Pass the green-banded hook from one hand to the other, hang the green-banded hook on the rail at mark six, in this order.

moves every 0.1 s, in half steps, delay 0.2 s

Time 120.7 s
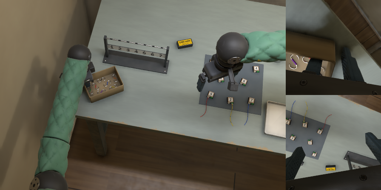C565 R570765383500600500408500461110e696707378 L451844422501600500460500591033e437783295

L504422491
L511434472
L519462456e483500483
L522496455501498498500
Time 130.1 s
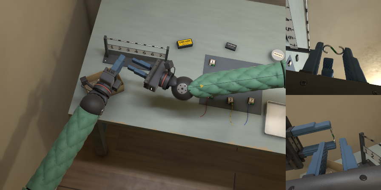C565 R498791416412501547547500588024e667750384 L492790420546500589507400496036e415788255

R479498509
R483496506
R490496503
hold
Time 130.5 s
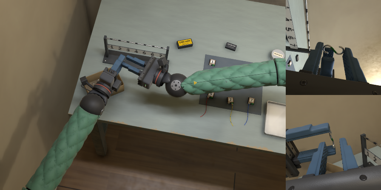C565 R492791419412502547547500588024e662750385 L491790420546500589507400496036e415788255

hold
R501496498500500500476
hold
hold
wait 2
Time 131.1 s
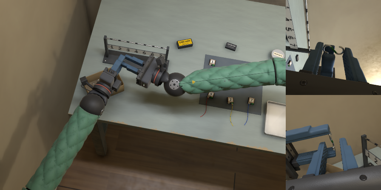C565 R492791419412502547547500588018e660750385 L491790420546500589507400496036e415788255

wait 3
L501496496501500498510
hold
L500496494500500500516
L496498488
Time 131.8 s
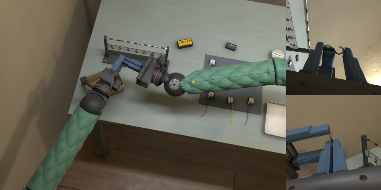C565 R492791419411502546546500589003e660750386 L491790420547500589507400496036e415788255

L487498472
R501498498 L476496446
R506500502498508499500 L464496422
R517504513494524498500e482492508 L459498411
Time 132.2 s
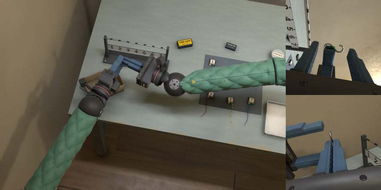C565 R492791420412502547547500588003e660750385 L489790416546500589507400496052e412787249

R526510523491538496500 L459496418
R534516528490546494500 L470498437
R540522530488552493500 L485498462
R543524534488554493500 L498498484
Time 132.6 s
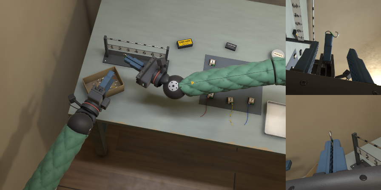C565 R495793423420505559560503580003e659749386 L481789400546500589507400497052e405783235

R545524532488556493500e452526501
R546522531488556493500e449528500
R546520526489556496500e447530499
R546520524489556496500 L503496497
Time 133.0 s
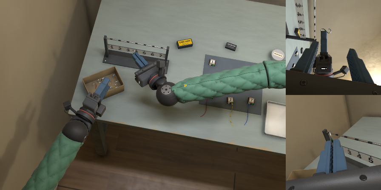C565 R503798430448515584585505552003e653752387 L478790395546500589506400496052e403781230

R545520522488556493500
R545518522488556493500
R542518518490550494500 L504496500
R535514514491538496500
